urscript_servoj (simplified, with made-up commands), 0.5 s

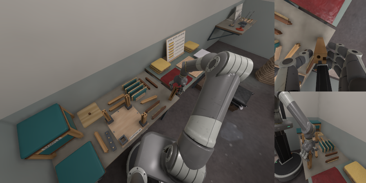R joints 9 47 13 89 -28 54 92, 672 0 203, 0 0 -100, -12 -99 0, 46, tips 0 -36 176, 30 33 178, 0 33 178, -30 33 178. Torso joints 863. Base. Head 19 55. Camera 9 180 962, 55 18 -82, 32 -95 0
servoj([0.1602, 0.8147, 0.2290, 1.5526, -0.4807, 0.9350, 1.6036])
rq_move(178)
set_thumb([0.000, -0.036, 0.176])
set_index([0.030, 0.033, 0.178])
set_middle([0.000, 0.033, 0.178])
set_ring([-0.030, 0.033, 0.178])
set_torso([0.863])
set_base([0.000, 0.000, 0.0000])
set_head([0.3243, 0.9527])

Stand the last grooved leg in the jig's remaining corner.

servoj([0.1456, 0.8931, 0.2075, 1.5487, -0.4649, 0.8378, 1.6406])
rq_move(231)
set_thumb([0.000, -0.011, 0.169])
set_index([0.030, 0.016, 0.175])
set_middle([0.000, 0.015, 0.175])
set_ring([-0.030, 0.016, 0.175])
